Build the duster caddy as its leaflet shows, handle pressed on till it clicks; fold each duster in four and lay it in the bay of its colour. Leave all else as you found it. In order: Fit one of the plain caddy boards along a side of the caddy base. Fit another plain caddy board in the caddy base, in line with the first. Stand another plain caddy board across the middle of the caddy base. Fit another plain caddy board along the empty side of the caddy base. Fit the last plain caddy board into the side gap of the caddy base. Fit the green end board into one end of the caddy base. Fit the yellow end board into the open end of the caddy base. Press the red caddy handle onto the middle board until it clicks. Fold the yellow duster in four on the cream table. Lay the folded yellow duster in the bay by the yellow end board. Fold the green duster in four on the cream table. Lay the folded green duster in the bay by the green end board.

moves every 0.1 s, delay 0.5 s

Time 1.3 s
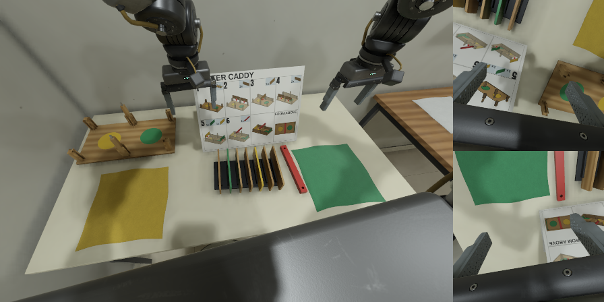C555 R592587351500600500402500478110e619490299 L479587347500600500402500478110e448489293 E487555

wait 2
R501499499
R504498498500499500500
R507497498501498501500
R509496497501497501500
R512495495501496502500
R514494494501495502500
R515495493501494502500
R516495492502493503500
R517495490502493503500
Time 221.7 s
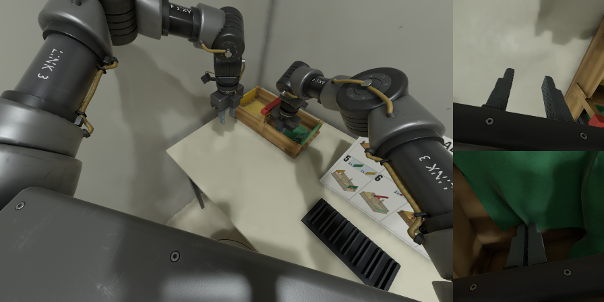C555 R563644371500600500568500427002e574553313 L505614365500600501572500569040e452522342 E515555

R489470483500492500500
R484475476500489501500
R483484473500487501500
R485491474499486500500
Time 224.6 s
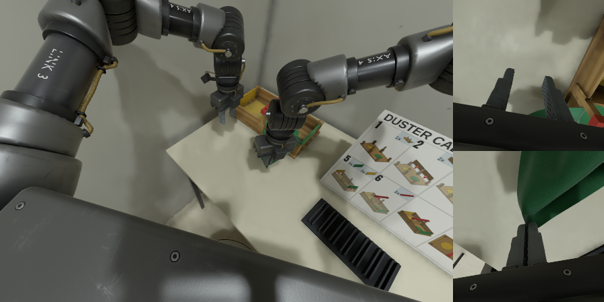C555 R539624322500600499598501522002e590525306 L505614365500600501572500569040e452522342 E515555

R487515473500489500500
R485517471499488500500
R485518470499487500500e482510506
R486517470500487500500
R485517470500487501500
R486517471500488501500
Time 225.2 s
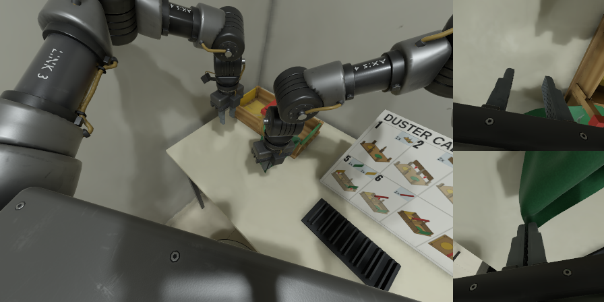C555 R536628316500600500595500530002e588528308 L505614365500600501572500569040e452522342 E515555

R486518470500487500500
R486517471500487500500
R487515474500489500500
R489512479500491500500
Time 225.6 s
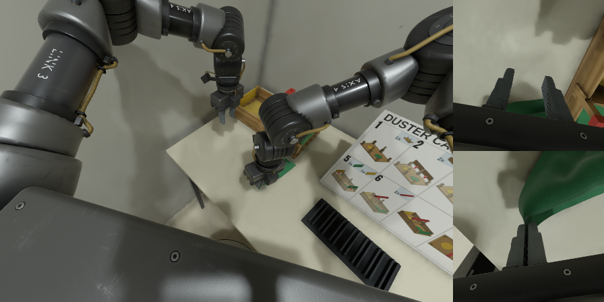C555 R530635304500600499588500547002e580533310 L505614365500600501572500569040e452522342 E515555

R494507488
R498502496
hold
hold
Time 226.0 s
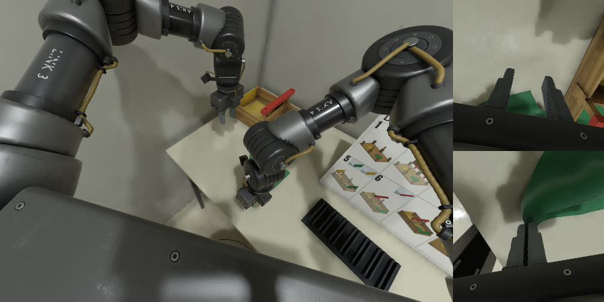C555 R524642293499600499579501561002e572539312 L505614365500600501572500569040e452522342 E515555

L504503495500505500500
L509506490500510500500
L513509487500514500500
L515510486500516500500
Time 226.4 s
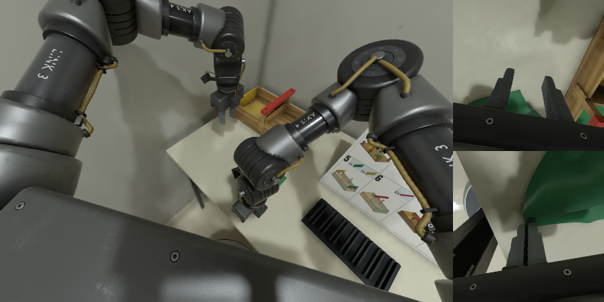C555 R521645287500600499574501567002e566543312 L505614365500600501572500569040e452522342 E515555

L515510485500517501500
L515510485500517500497e516500497
L515511484500517500500
L515510484500516500500
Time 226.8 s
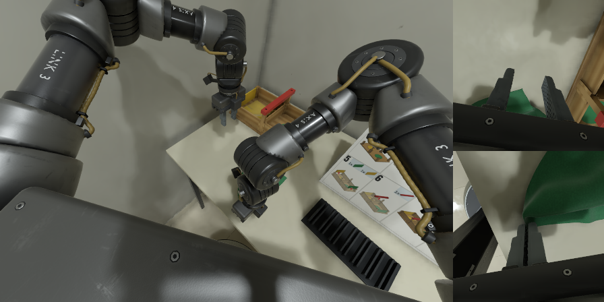C555 R521645287500600499574501567002e566543312 L508616362500600501579500562040e455523342 E515555

R500500499500499500500 L515510484500517500500
L515510485500517500500
L515511485500517500500
L515511486500516500500
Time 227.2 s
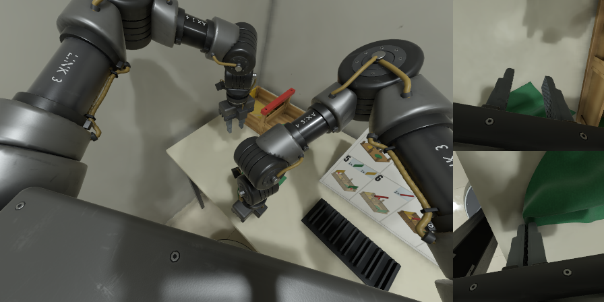C555 R521645287500600499574501567002e566543312 L513620357500600501590500543040e460524341 E515555

L513512487499515500500
L512514488498514500500
L510517489497514500500
L509518490496513500500
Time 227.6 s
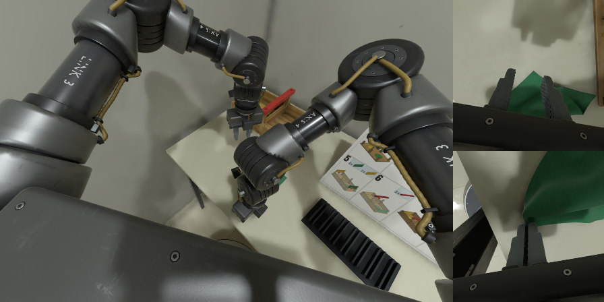C555 R521645287500600499573501568002e566543312 L521625349499600501599500516037e468526340 E515555

L508518492496512500500
L507518492496512501500
L507517493497511501500
L506514493497509500500
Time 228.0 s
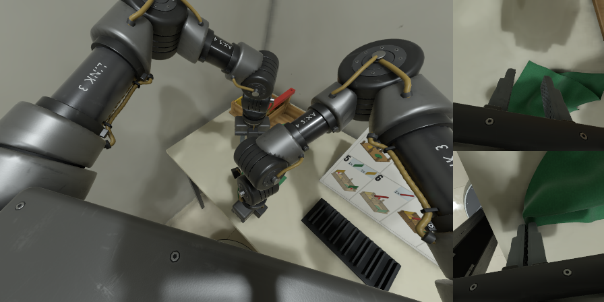C555 R521645287500600499573501568002e566543313 L525630344499600499600501496037e473528339 E515555

L503508496
L500502499500501500500
hold
hold
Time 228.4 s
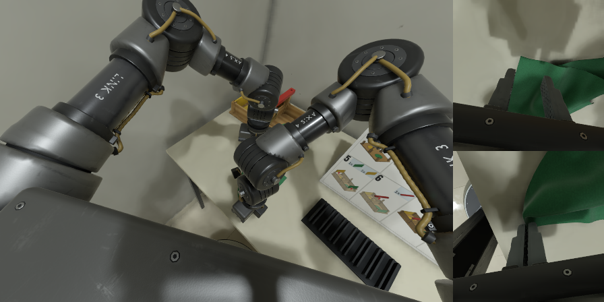C555 R521645287500600499573501568002e566543312 L529639340497600493597501475037e480536338 E515555

L499508502499500500496
L498515504
L498516504
L499513502
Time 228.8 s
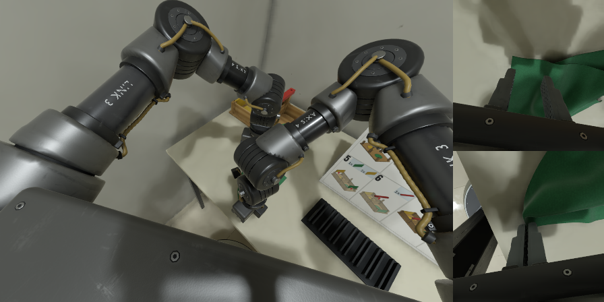C555 R521645287500600499573501568002e566543312 L530642339497600491595500469037e481537337 E515555

L500507500
L500503498500500500489e499506501
L500502498e497508502
L499502499500500500490e498505501
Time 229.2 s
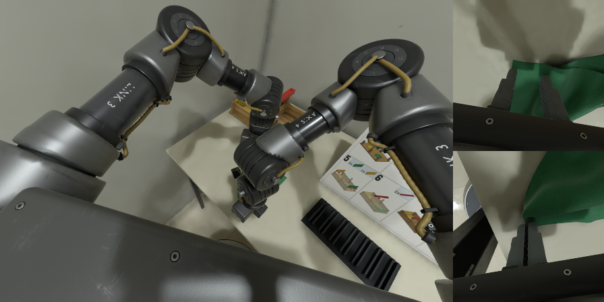C555 R521645287500600499573501568002e566543313 L530645340497599491595500469033e481540338 E515555

L499502499
L499502498500501500494
L499502498500500501494
hold
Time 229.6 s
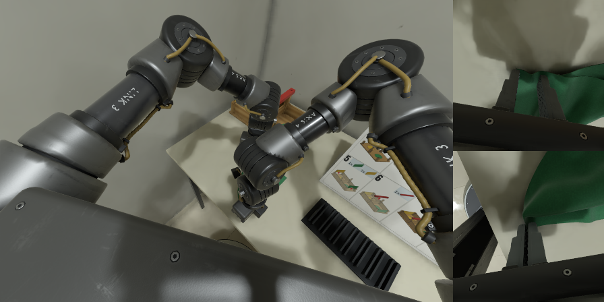C555 R521645287500600499573501568002e566543313 L530649340497600491595500469022e481544339 E515555

L500502500500500500500
hold
hold
hold
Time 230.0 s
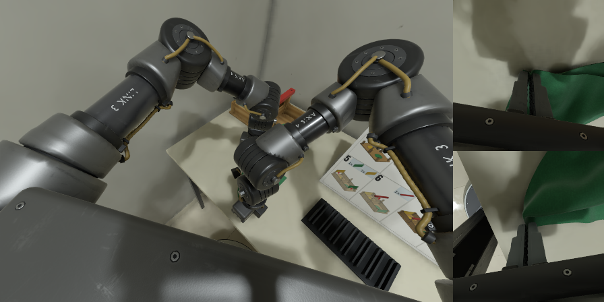C555 R521645287500600499573501568002e566543313 L530648339497600491595500468003e481544338 E515555

hold
hold
hold
hold
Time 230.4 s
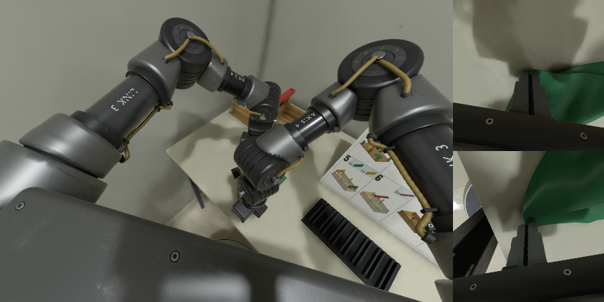C555 R521645287500600499573501568002e566543313 L530648339497600491595500468003e481544338 E515555

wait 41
R504492503 L497493502501496500500
R508484506501499501500 L495485505502491500500
R510480507 L494478507503488499500
R511478507501498501500e517475496 L494475507504486499500
R511477507501498501500 L494474507504486500500
R511477508501498501500 L493474507503487500500
R511477508501498501500 L493474508503487500500
R512477508 L493475509504486500500
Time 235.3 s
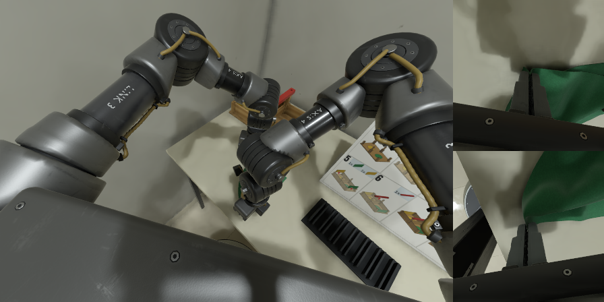C555 R523641289499600500573501568002e571537312 L528644341498600493597501477003e477540339 E515555

R512476508501499501500 L493475508504486500500
R511477508501498501500 L493474508504486500500
R512478510502498501500 L493475509503486501500
R513478514 L494475511503487500500
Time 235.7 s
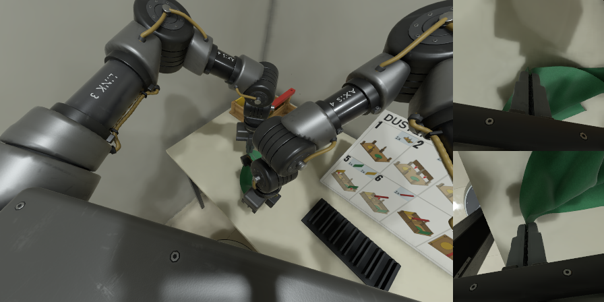C555 R528632292497600502571501570002e577529310 L526634344500600498600500495003e473534341 E515555

R514477518502499500500 L494476513504487499500e493482496
R515478522503498499500 L495476515504487499500
R516478527505498499500 L495477518504487498500
R518478532506499499500e517483486 L496478521505487497500
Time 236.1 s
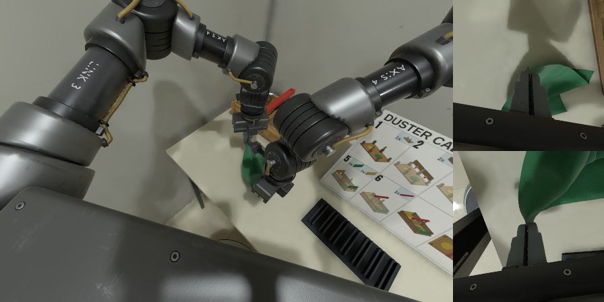C555 R533622295496600503570501572002e586521306 L523623347500600504599500516003e468527340 E515555

R518480534506499499500e515485487 L497479522505488497500
R518481534506499499500 L497480522505488497500
R519480535506499498500 L497479523505488497500
R519480535506499498500 L497479522505489498500
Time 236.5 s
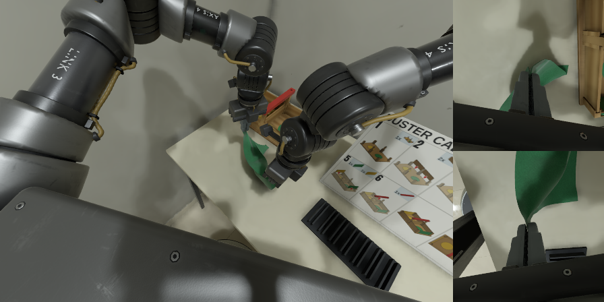C555 R539611304496600507568498573002e597511299 L520611354500600509593497537003e463519339 E515555

R518479535506499498500 L497479522506489498500
R518480535506499499500 L497480522506488498500
R518480535506500499500e505492492 L497480522506488498500e504485492
R518481534506500499500 L497481522506489498500e506483490
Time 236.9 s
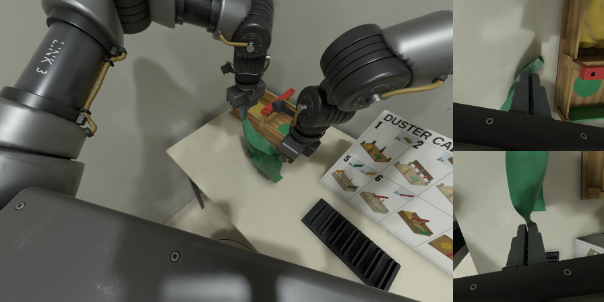C555 R546603317496599515567492574002e602507295 L519604362502599516585490551003e461516338 E515555

R515482530506499498500 L497481519505491499500
R512486523505499499500 L498485515504493499500
R507491514 L499492509
L499498503501498500500
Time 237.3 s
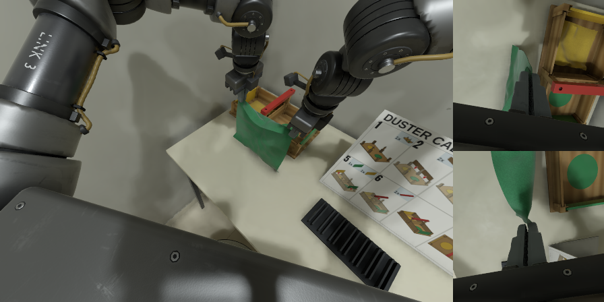C555 R556594334498597523566483574002e607503290 L517594373502597525573482566003e461510336 E515555

hold
hold
hold
hold
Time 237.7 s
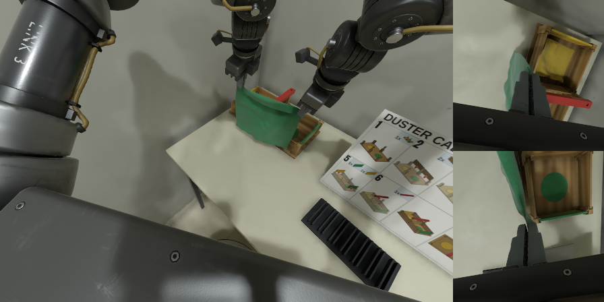C555 R562587345500595530565477573002e608502288 L517586381500595532564476573003e462506334 E515555

R499501500
hold
hold
L500499500
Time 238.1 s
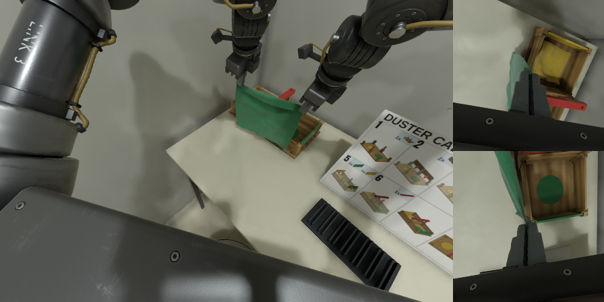C555 R562586346500595531565477573002e608502288 L516586381499595532563476574003e463506333 E515555

hold
hold
hold
hold
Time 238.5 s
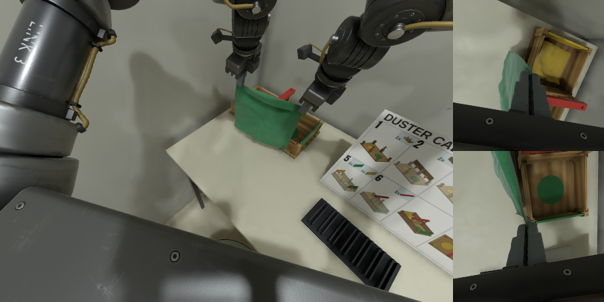C555 R562587346500595530565477573002e608502288 L516586381499595532563476574003e463506333 E515555

hold
hold
hold
hold
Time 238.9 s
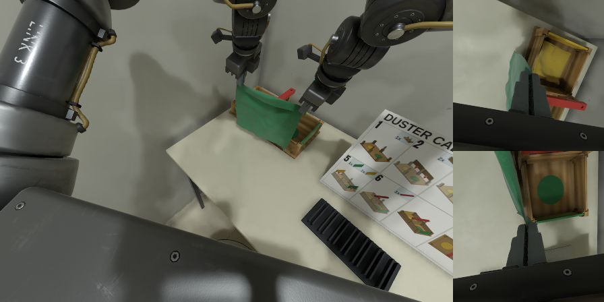C555 R562587346500595530565477573002e608502288 L516586381499595532563476574003e463506333 E515555

hold
hold
hold
hold
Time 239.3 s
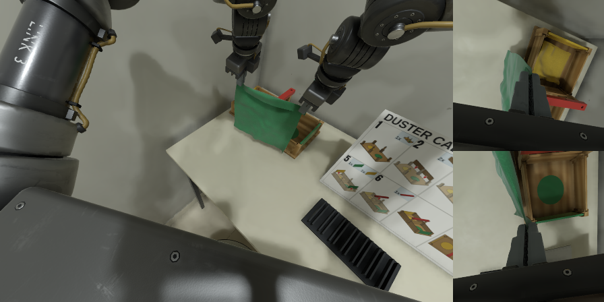C555 R562587346500595530565477573002e608502288 L516586381499595532563476574003e463506333 E515555

hold
hold
hold
hold
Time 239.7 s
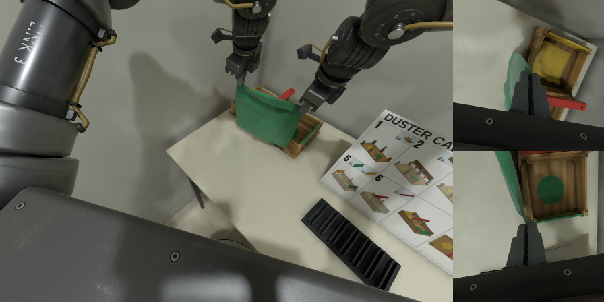C555 R562587346500595530565477573002e608502288 L516586381499595532563476574003e463506333 E515555

hold
hold
hold
hold
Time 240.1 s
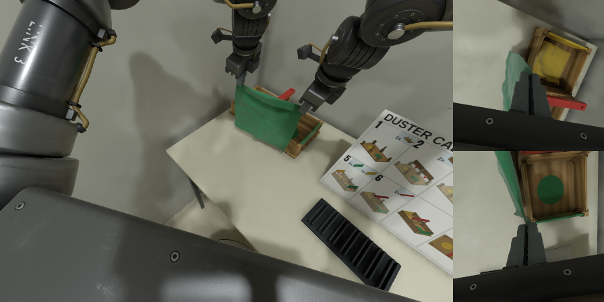C555 R562587346500595530565477573002e608502288 L516586381499595532563476574003e463506333 E515555

hold
hold
hold
hold
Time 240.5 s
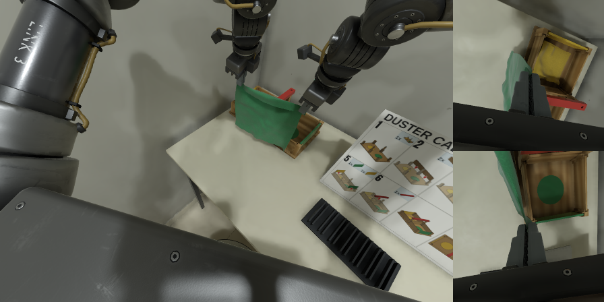C555 R562587346500595530565477573002e608502288 L516586381499595532563476574003e463506333 E515555

hold
hold
hold
hold
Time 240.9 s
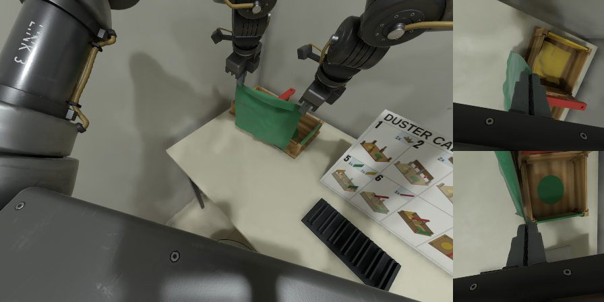C555 R562587346500595530565477573002e608502288 L516586381499595532563476574003e463506333 E515555

hold
hold
R497509497 L498510497
R494518493 L495519493
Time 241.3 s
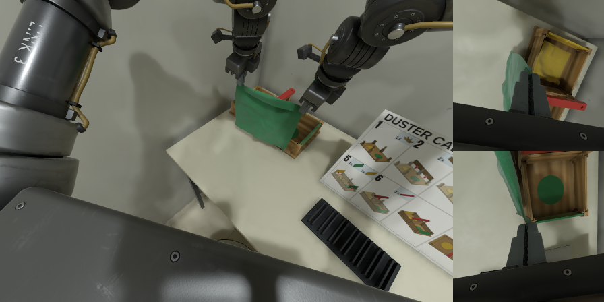C555 R562587346500595530565477573002e608502288 L516586381499595532563476574003e463506333 E515555

R488520486500500500500 L488520485499500501500
R482516478498500501500 L482517478498500501500
R478513472498499502500 L478514473498499501500
R477514470498499502500 L478514471498499502500
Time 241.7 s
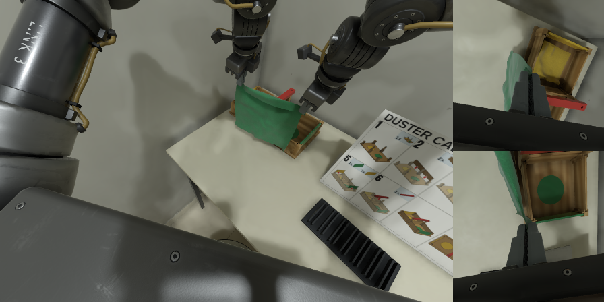C555 R562587346500595531565477573002e608502288 L516586381499595532563476574003e463506333 E515555

R477518471497499502500e489505508 L478518470497499502500e485502503
R478521473496499502500e488507510 L479522472496499503500
R479525473496499503500e488512512 L479525473496499503500
R478527473496499503500 L479527473496499503500
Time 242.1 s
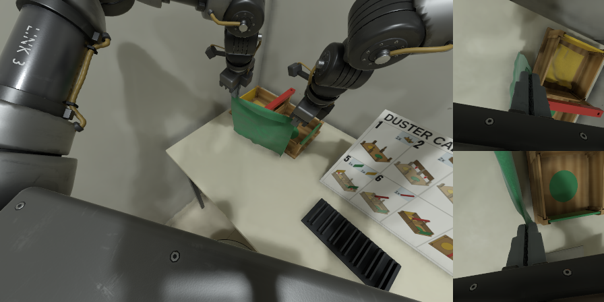C555 R555595337498596529565479573002e606505291 L509595372498595530563478574003e455509336 E515555

R478529472496499503500 L478529472495499503500
R479529472496499503500 L478530473495499503500
R479529474496499503500 L480530474496499503500
R479530474496499504500 L480531473496499504500
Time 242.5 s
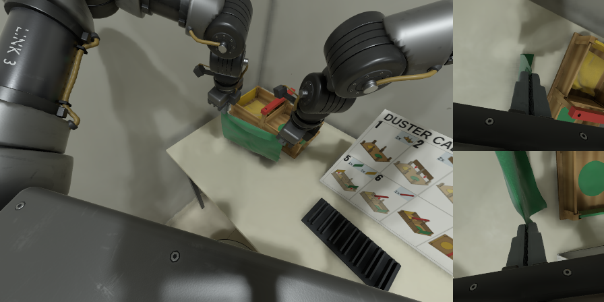C555 R545604325495597524564485575002e602509296 L500604360494596526563483576003e450511338 E515555

R480531474496499504500 L481531474495499504500
R481531475496499503500 L481531475495499503500
R482530477497499502500e481528511 L482530477496499502500e500521506
R484529480498499502500e482527510 L484529480e502521504
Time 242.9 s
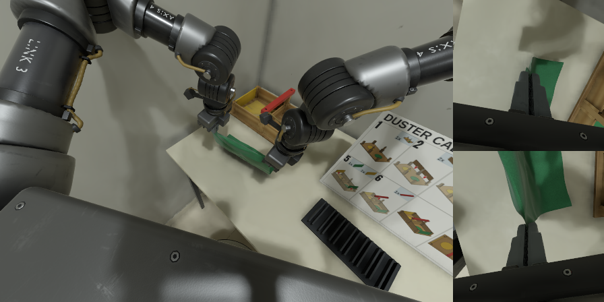C555 R535617313490598519564492576002e595518303 L491617348490597520562491578003e447519342 E515555

R487528483e482527508 L487528484499500501500
R489528484499500501500e483528507 L489528485
R490525487e484524505 L491525487
R492520490500500500512 L493520490500500500511
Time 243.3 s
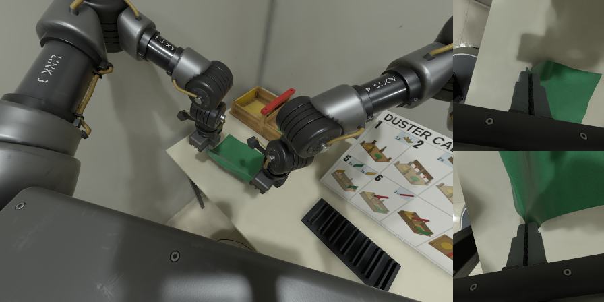C555 R527630303485598513563499577002e587531308 L483631338485598514561498579003e446528344 E515555

R495511494 L495512494
R498503498
hold
R500500499 L500499499
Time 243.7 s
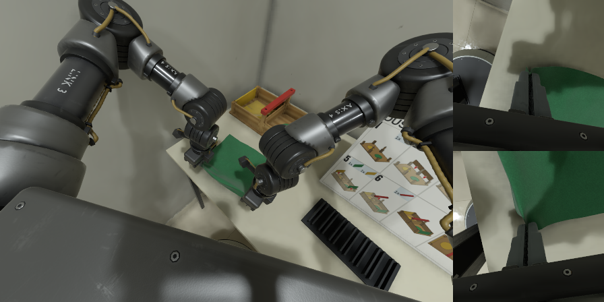C555 R522641297484598512563501578002e581540311 L478642332484598513561500579003e447536346 E515555

R496499494 L496498494
R491498489 L492498489
R489497487 L490498487
R491495488500500500506 L491496488500500500508
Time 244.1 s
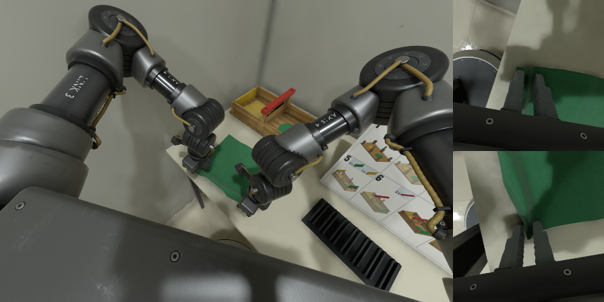C555 R521645295484598512563500577014e577545312 L476645330484598513561499579014e447541346 E515555

R495487493 L497487491
R499477498500500500513 L504478494500500500511
R501471500 L507474495
R502470500500500500504 L507475495500501501500
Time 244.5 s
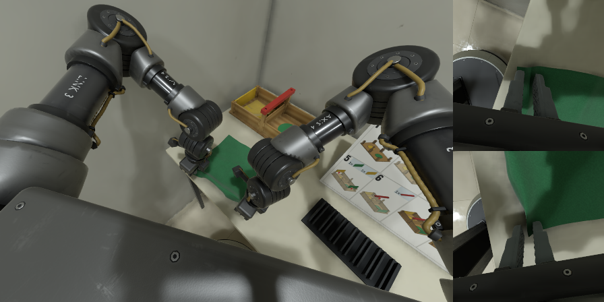C555 R517644291484598512563501578014e572545312 L474645326484598513561499579014e446541346 E515555

R506476503499503500500 L507484495499506500500
R511485509499507499500 L508495496498511499503
R519495516499511499500 L509501497498515499500e505500500
R524503520498515498504 L510503497498517499500e506502500
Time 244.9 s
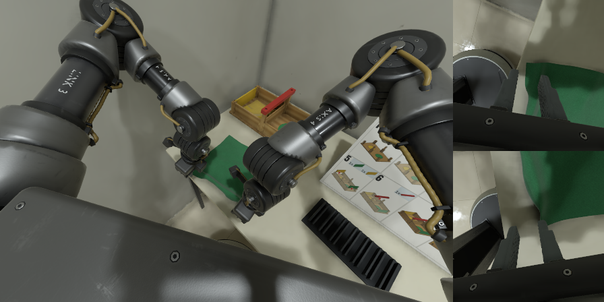C555 R516636289484598512563501578027e570536312 L474637323484598513561499579029e447534345 E515555

R526506521498518498500 L510504497498517499500e503504501
R525506522498518499500 L509504496498517498500
R522505523498517499500 L509504496499517498500
R519506523498517498503e516501497 L509504496499516499504
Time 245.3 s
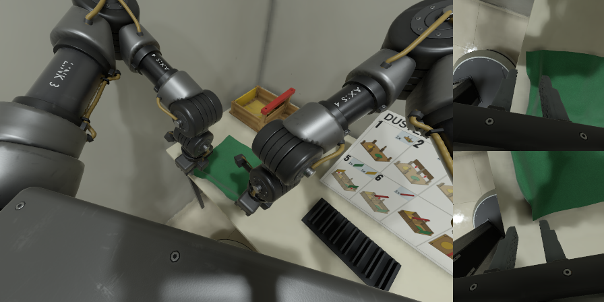C555 R520628292486598513568501573031e574529310 L477633321486598513570500572032e449530345 E515555

R517506523498518498500e511501498 L509504496498517499500
R515505523498518499500e511503498 L509504496497517499505
R513505524499517499500e509503498 L509504496498517499500
R511505525498517499503 L509504496498517500500
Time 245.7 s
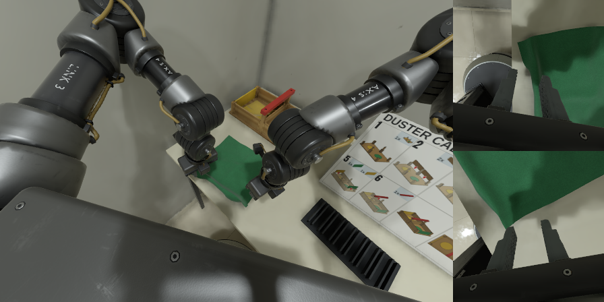C555 R530631301490599512585501553035e585530309 L481635320492599514586500551032e450532345 E515555

R509505525498517499500 L509503495498517500500
R507505525498517500500 L509503496498516500500
R504506525498518500500 L508504496498516500500
R502506526498518500500 L508504496498517500503
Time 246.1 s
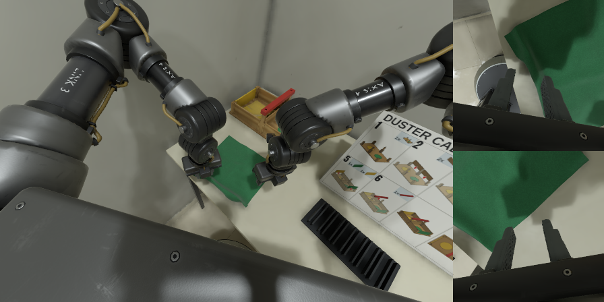C555 R538634311496599511596501529038e591532308 L485637318496599512596500528037e451535345 E515555

R500505526498517500500 L509504495497517500500
R498505527498517500503 L509504495497517500504
R495505527498517500500 L509504496498517500500
R493505527498517500500 L508503496498516500500e506503499
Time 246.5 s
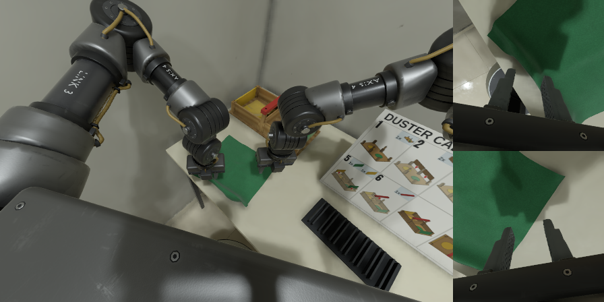C555 R541635322499600508600501504041e593533308 L489638316499600510600501503037e452537346 E515555

R491505528499517500500 L508503496498516501500e508502499
R490506528499518501500 L508504496498517501503e508503499
R488505529498518501500 L508504495498517501500e507502500
R486505528498516501500 L508503496498516501500
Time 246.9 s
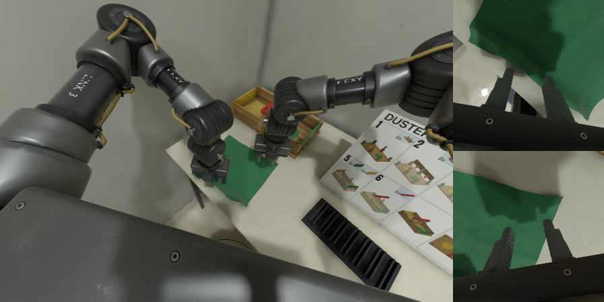C555 R541638334500600504597501477043e590537309 L492639314501600506597501477041e453540346 E515555

R487504523499513500500 L506503497498513501500
R490504517500510500500 L504502497499509500500
R495501509 L502501498500505500500
R498500502 L501500499
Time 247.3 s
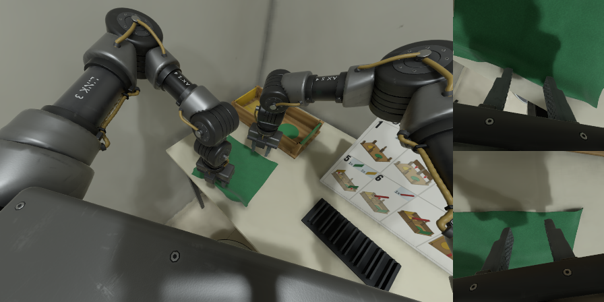C555 R536641347500600500586500450044e578544312 L496642312500600502587501451044e457542345 E515555

R500500500500501500500
hold
R500500500
hold
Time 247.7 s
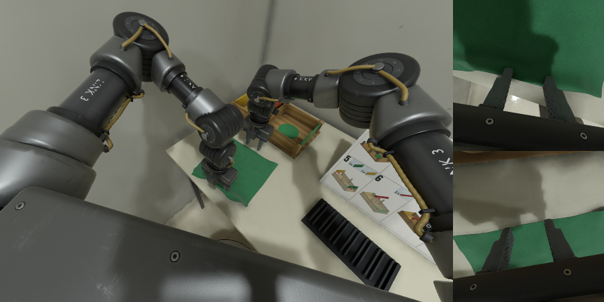C555 R532643355500600499578500438044e569548313 L499643311500600501579501439044e459543345 E515555

hold
R501499500
hold
R501500500
